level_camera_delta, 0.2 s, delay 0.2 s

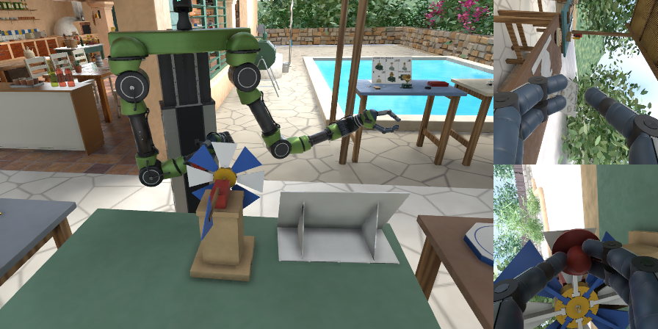R -183 499 1047, -34 26 -90, 2 96 27, 15, tips 0 -16 145, 12 15 147, -12 17 146. L 672 464 1349, 90 6 -44, 4 -100 -7, 17, tips 0 18 145, 12 -17 147, -12 -16 146. Base. Camera 797, -1 44 90, 100 2 0

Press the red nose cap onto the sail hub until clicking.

R611510486475476503485t500507498i500493497m500493498 L500500500500500500501t500500500i500500500m500500500 B500500500
